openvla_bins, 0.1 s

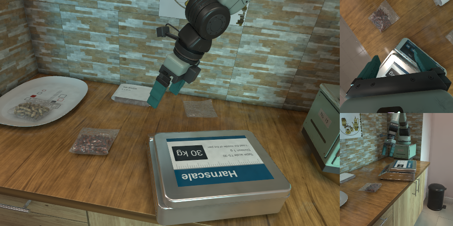R -14 -48 630, -40 69 60, 52 -37 77, 94. Camera 1344, 9 -84 -54

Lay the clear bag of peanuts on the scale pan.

111 130 132 132 116 122 255
